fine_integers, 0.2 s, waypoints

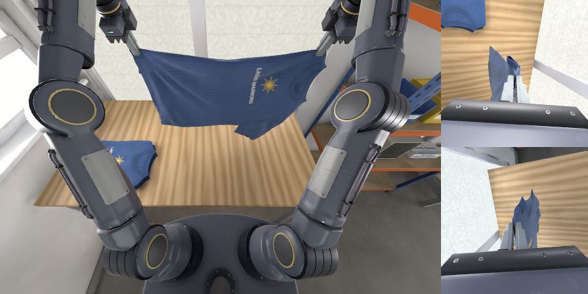R 608 -334 521, 36 0 -93, -93 0 -36, 4. L 607 282 524, 37 1 -93, 93 -1 37, 4. Base. Head 0 54. Camera 47 0 754, 58 0 -82, 0 -100 0
60778,-33352,52150,-20147,20232,-3797,371,60690,28177,52440,20228,20125,3923,385,0,0,0,4,9501

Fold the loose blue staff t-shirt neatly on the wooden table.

60898,-33351,52394,-20162,20190,-3898,0,60749,28190,52645,20210,20113,3943,0,4,10,-3,-7,9493
